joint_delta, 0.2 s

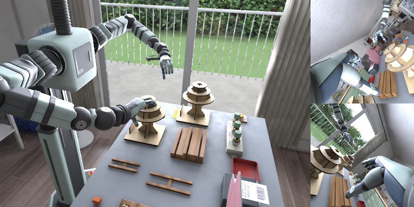R joints 133 69 21 119 -15 -23 -96, 457 -163 244, 26 57 -78, 34 70 63, 81, tips 12 -9 104, 18 88 104, 3 88 105, -10 88 102. L joints 132 77 27 115 -7 -31 -99, 458 193 252, 26 -58 -77, -31 70 -64, 81, tips 13 11 103, 17 -89 104, 4 -90 105, -10 -90 103. Torso joints 826. Base. Camera 683 -836 710, -22 83 -51, 96 27 1

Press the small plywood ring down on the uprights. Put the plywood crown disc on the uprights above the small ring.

done
